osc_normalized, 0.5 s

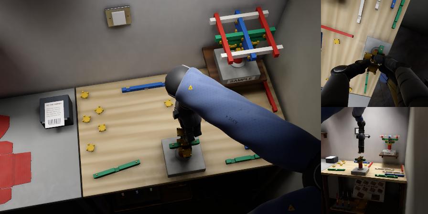R 674 -206 225, -3 -3 -100, -75 -66 4, 14, tips 0 -22 176, 15 7 176, -15 23 178. Base. Camera 169 -286 1343, 44 15 -88, 30 -95 -1

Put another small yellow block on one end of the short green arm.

[0.043, -0.304, -0.212, -0.012, -0.001, 0.103, 1.00, 0.000, 0.000, 0.000, 0.000, 0.000, 0.000, 0.000, -0.006, -0.005, 0.000, 0.000, 0.000]
